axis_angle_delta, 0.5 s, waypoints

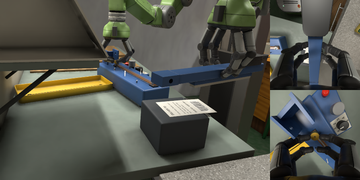R 534 -22 78, 2 3 -100, -80 59 0, 19, tips 18 -17 130, 18 18 129, -18 11 128, -18 -11 128. L 483 396 160, 0 0 -100, 1 100 0, 29, tips 18 22 146, 18 -23 146, -18 -23 146, -18 22 146. Base. Camera 926 732 292, -50 -79 -35, -85 52 5

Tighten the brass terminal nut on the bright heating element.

right position: -0.7 0.2 -0.1; rotation: 0.00 0.00 1.00 23.0; gripper: 2.1; thumb: 0.0 -0.1 0.1; index: 0.0 0.0 0.1; middle: 0.0 0.7 0.2; ring: 0.0 -0.7 0.2
left position: 0.0 0.0 0.1; gripper: 1.4; thumb: 0.1 -3.3 -1.7; index: -0.1 4.6 -2.8; middle: -0.1 4.6 -2.8; ring: -0.1 -4.6 -2.9
base: 0.0 0.0 0.0
